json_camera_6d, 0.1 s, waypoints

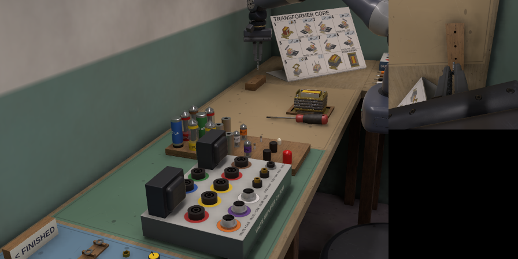R 266 -300 1813, 6 93 37, -98 -3 22, 8. Base. Camera 1329, -7 -93 -37
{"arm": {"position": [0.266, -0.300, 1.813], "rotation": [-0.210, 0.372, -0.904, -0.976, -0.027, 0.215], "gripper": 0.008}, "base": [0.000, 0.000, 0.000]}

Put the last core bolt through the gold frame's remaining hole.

{"arm": {"position": [0.281, -0.318, 1.746], "rotation": [-0.211, 0.369, -0.905, -0.976, -0.024, 0.217], "gripper": 0.000}, "base": [0.000, 0.000, 0.000]}
